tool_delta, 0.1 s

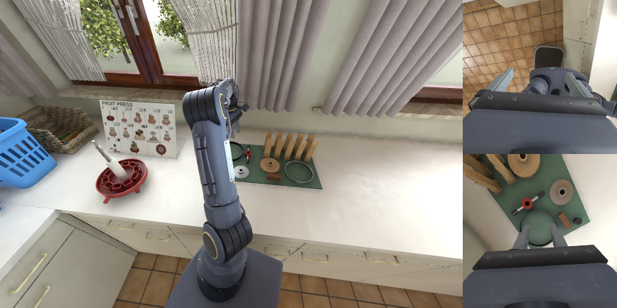R 21 487 614, 19 97 -13, -55 0 -84, 42. L -401 254 -111, 0 100 0, 36 0 93, 110. Base. Head -69 46. Camera 664, 0 72 69, 100 0 0

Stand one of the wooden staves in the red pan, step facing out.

R538451506494492536500 L500500500500500500500 B500500500 E501500
